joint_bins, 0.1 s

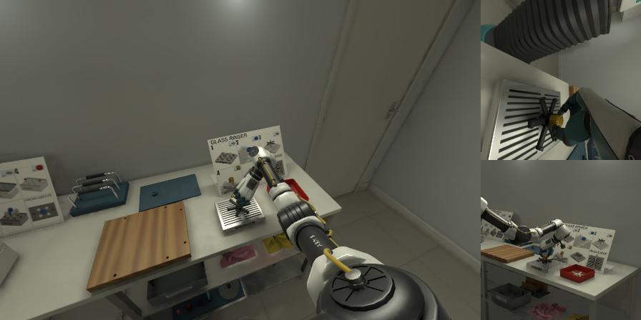R joints 39 32 58 71 -110 -139, 501 -365 82, 41 29 -87, -58 81 0, 11, tips 15 28 124, 15 64 125, 6 45 62, -10 42 56, -22 42 51. Torso joints 447. Base. Head -36 36. Camera 63 -57 705, 66 -47 -59, -58 -81 0

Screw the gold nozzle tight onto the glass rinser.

128 128 128 128 128 128 0 128 128 128 128 128 128 128 128 128 128 128 128 128 128 128 128 128 128 128 128 128
